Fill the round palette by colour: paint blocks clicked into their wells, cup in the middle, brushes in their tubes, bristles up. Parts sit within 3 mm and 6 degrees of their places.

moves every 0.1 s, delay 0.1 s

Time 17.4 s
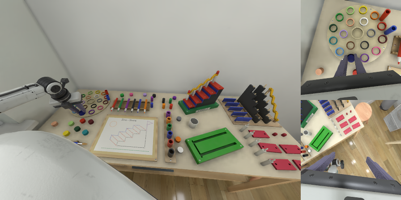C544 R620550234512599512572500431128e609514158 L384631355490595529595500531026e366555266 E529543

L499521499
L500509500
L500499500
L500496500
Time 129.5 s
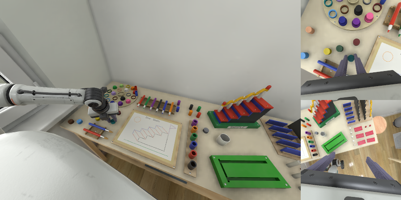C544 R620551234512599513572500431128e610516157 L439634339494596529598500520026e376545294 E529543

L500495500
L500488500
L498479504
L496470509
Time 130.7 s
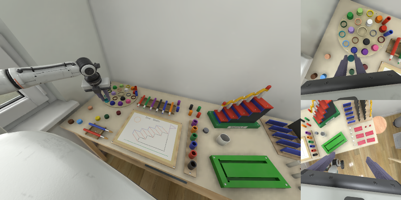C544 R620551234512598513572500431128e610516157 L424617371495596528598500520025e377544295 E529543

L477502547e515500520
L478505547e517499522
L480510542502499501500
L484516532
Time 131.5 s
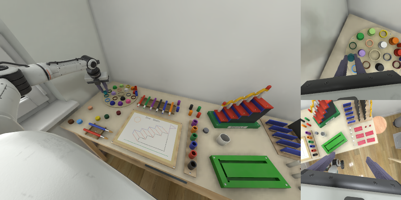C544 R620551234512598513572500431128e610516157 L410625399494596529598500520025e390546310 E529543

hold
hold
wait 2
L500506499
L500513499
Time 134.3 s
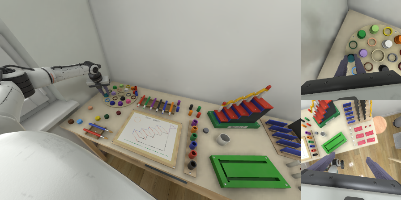C544 R620551234512598513572500431128e610516157 L410632399494596529598500520032e391549310 E529543

hold
L500495501
L500488501
L497480496501500500500
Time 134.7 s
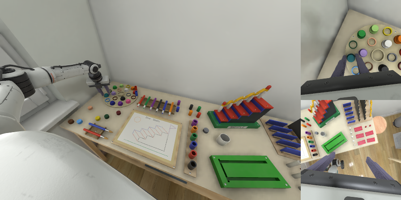C544 R620551234512599513572500431128e610516157 L410631399494596528598500520037e391549310 E529543

L493473487502500500500
L486475476504500501500
L479484465505500501500
L476492458506500501500
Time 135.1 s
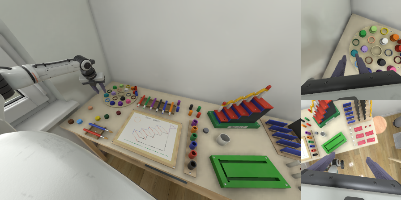C544 R620551234512599513572500431128e610516157 L406621391493594533598500520037e383545303 E529543

L475497455506500501500
L477500459505500501500e475495452
L481501465504500501500e482498459
L486503475502500500500
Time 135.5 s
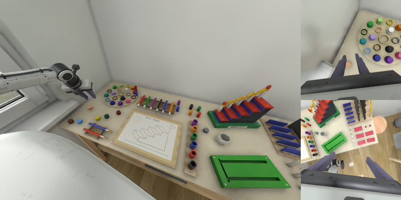C544 R620550234512599513572500431128e610515157 L395619373491590542598500520037e369541281 E529543

L492505486
L497506494
L499503498
hold
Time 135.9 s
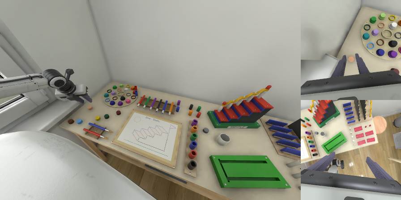C544 R620551234512599513572500431128e610515157 L392621367491590543598500520037e367541272 E529543

L500500500
hold
hold
hold
L500508500
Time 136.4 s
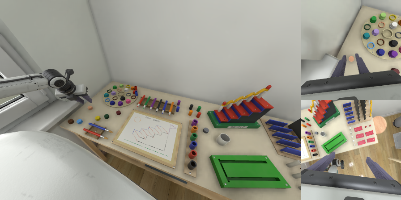C544 R620551234512599513572500431128e610515157 L392621367491590543598500520037e367541272 E529543

L500518501
L499523501
L499524500
L500518500501500500500
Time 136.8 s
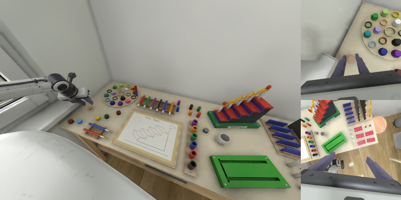C544 R620551234512599513572500431128e610515157 L392627367491590542598500520037e367541274 E529543

L501512500
L500506500
hold
hold
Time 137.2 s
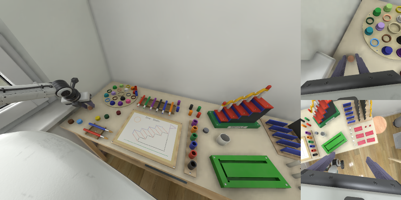C544 R620551234512599513572500431128e610515157 L392633367491590543598500520037e368541276 E529543

hold
hold
L500500500500500500462
hold
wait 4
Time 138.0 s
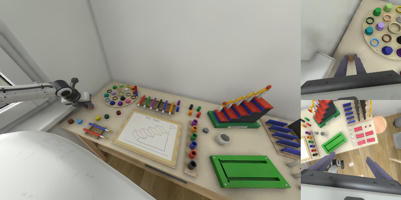C544 R620551234512599513572500431128e610515157 L392633367491590543598500520026e368541276 E529543

L500496500
L500488500
L502479502
L506470507
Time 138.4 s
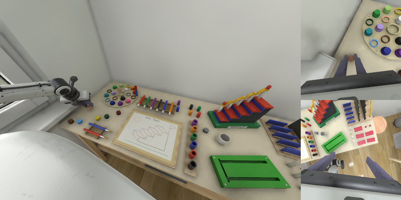C544 R620551234512599513572500431128e610515157 L392630367491590543598500520026e368541275 E529543

L513470517
L522476528
L528485536
L530493539
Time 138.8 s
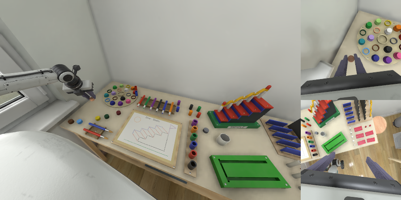C544 R620551234512598513572500431128e610515157 L399618376492590543598500520026e369542280 E529543

L531497540
L531499540
L531500540e530503540
L530500540e534501538
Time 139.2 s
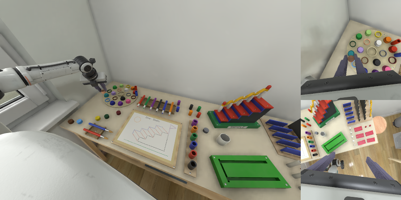C544 R620551234512598513572500431128e610515157 L413617394492590542598500520026e380545299 E529543

L530500540e536502534
L531505539e541506533
L527510535e539506527
L520517526
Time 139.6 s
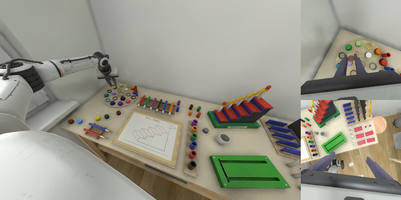C544 R620551234512598513572500431128e610516157 L427619412492590542598500520026e397546315 E529543

L512516517
L505513508
L501508502
L500504500
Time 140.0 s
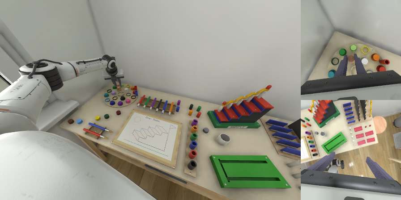C544 R620550234512598513572500431128e610515157 L431624418491590543598500520026e408549321 E529543

hold
hold
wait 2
L500506500
L500513499
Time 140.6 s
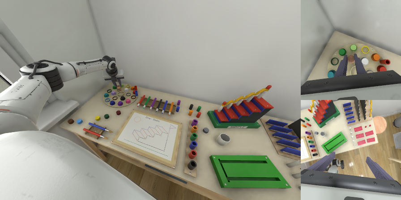C544 R620550234512599513572500431128e610515157 L431625418491590543598500520026e408549321 E529543

L500515499
L499515500
L500519499
L500525498
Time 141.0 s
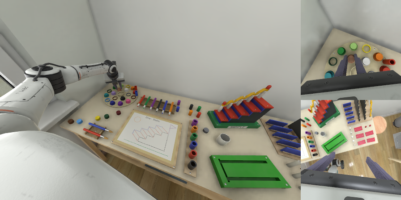C544 R620551234512598513572500431128e610515157 L431631418492589544598499520026e409552321 E529543

L500527497498500501500
L499525497
L499513498
L499501499
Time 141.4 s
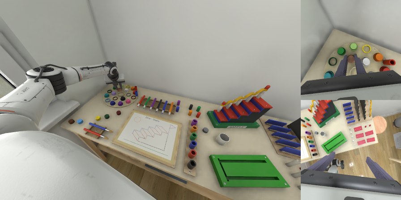C544 R620551234512598513572501431128e610516158 L431631419491589546598500521026e409553322 E529543

L500499499
L500498499
hold
hold
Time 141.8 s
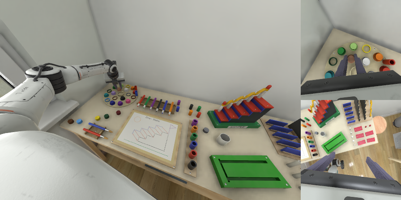C544 R620550234512599513572500431128e610515157 L431630418491590543598500520026e409552321 E529543

L500501500
L500502500
L500502500
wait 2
L500517498
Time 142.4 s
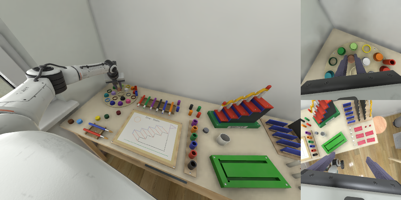C544 R620550234512598513572500431128e610515157 L431631418491590543598500520026e409552321 E529543

L500530497
L499532497e506509500
L499529497e506505501
L500513498
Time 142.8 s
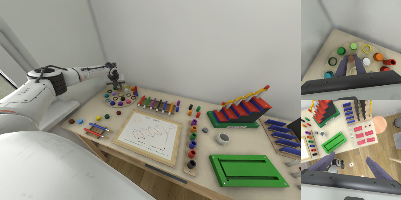C543 R620551234512598513572501431128e610516159 L431632420491588546598499521026e409554323 E529543

L500499499
L500495499
hold
hold
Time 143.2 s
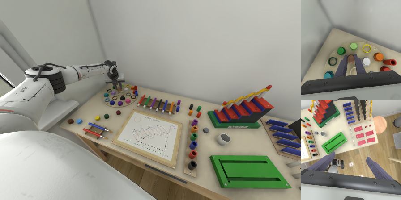C544 R620550234512599512572500431128e610515156 L431632417491590543598500521026e409552321 E529543

hold
L501497499
L501500499
hold
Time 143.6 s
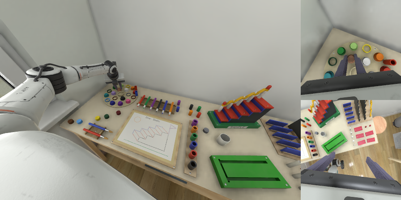C544 R620551234512599512572500431128e610515157 L431632418491590543598500520026e409552321 E529543

hold
L500500499500500500512
hold
hold
hold
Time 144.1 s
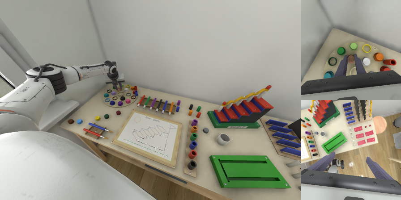C544 R620551234512599513572500431128e610515157 L431632418491590543598500520036e409552321 E529543

L500499500
L500492501
L500484499500501500500
L502476490499503500500
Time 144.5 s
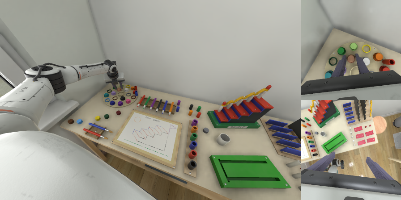C544 R620551234512599513572500431128e610515157 L431629418491590543598500520038e409552321 E529543

L504473478498506500500
L508478465497510500500
L510488453496513500500
L511496447496515500500
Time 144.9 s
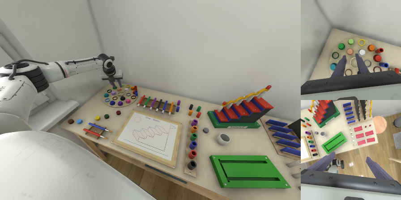C544 R620551234512599513572500431128e610515157 L434619406496591541600501509038e399547316 E529543

L512500445495517500500
L512502445494518500500
L512502445494517500500
L512502445495516500500
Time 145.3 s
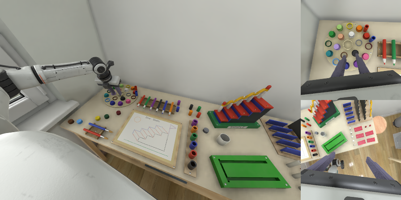C544 R620551234512599513572500431128e610515157 L439619382505593536599501483038e385545305 E529543

L512501447495515501500
L510502454496512501500
L508503463497509500500
L505505475497505500500
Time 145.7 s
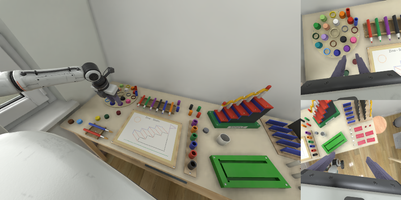C544 R620551234512599513572500431128e610515157 L443619361511595529593501464038e378544296 E529543

L503506487498503500500
L502505495
hold
hold
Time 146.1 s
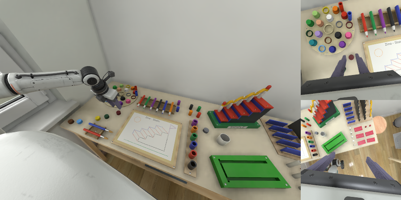C544 R620551234512599513572500431128e610515157 L445621355512596527592500460038e376544294 E529543

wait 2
L500509500
L499518500
L499523500
L500523500
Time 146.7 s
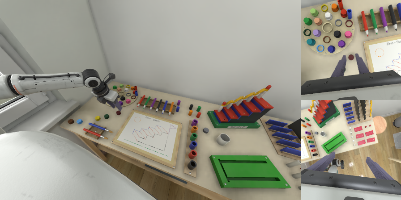C544 R620551234512599513572500431128e610515157 L444625355512596527592500460038e377544295 E529543

L500519500
L500512500
L500506500
hold
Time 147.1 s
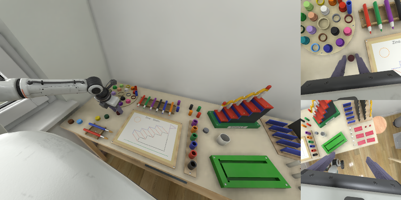C544 R620551234512599513572500431128e610515157 L444633356512596527592500460038e378546296 E529543

hold
hold
hold
L500500500500500500462
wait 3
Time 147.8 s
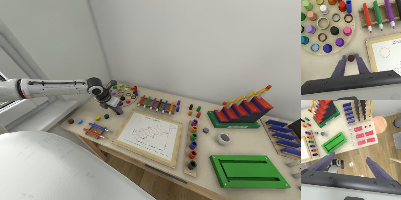C544 R620551234512599513572500431128e610515157 L444634356512596527592500460028e378546296 E529543

hold
hold
L500495500
L500488500
L502479503
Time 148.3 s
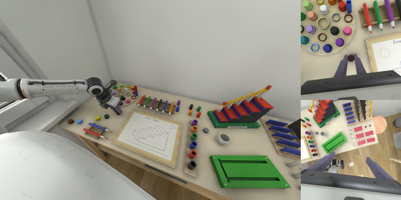C544 R620551234512599513572500431128e610515157 L444633356512596527592500460026e378546296 E529543

L505470509
L510469520500501500500
Re500500500 L517476533500502501500e519497525
L522485541500503501500
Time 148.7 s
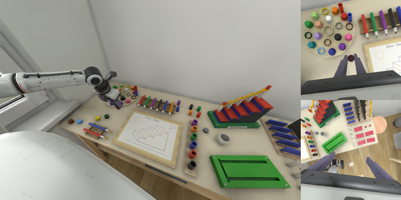C544 R620551234512598513572500431128e610515157 L447621360512596527591500460026e379545298 E529543

L524492546501503500500
L524500545501503500500
L524504545501503500500
L522510540501502500500
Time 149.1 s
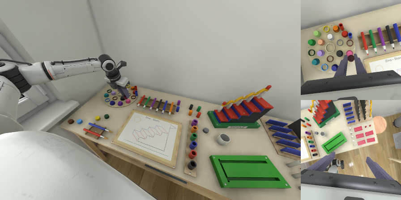C544 R620551234512598513572500431128e610515157 L457617379513596526589500455026e393545312 E529543

L517517532501501500500
L510518520501501500500
L504515509
L500509503
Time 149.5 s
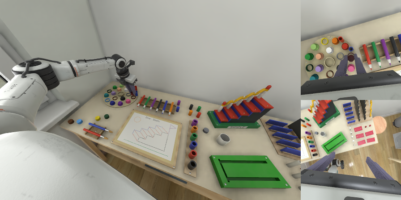C544 R620551234512598513572500431128e610515157 L465623393513596525588500453026e406548320 E529543

L499505500
hold
hold
hold
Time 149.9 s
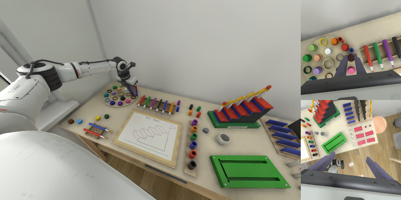C544 R620551234512599513572500431128e610515157 L465626394513596526588501453026e407549321 E529543

hold
L499506500e499498499
L499513499
L500514499
L500515499
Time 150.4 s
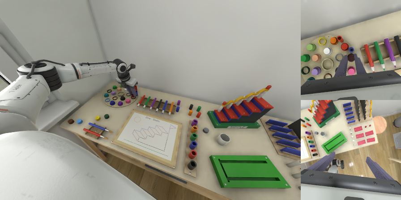C544 R620551234512599513572500431128e610515157 L465629393513596526588500453026e407549321 E529543

L501518499
L500522498
L500524497
L499522498
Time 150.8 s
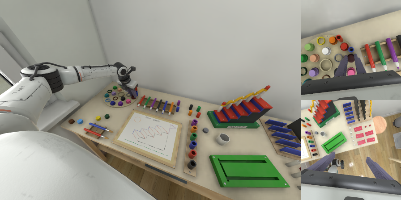C544 R620551234512598513572501431128e610516158 L465632395514595528588501453026e407551322 E529543

L499512498
L499501499
L499499499498501500500
L500499499
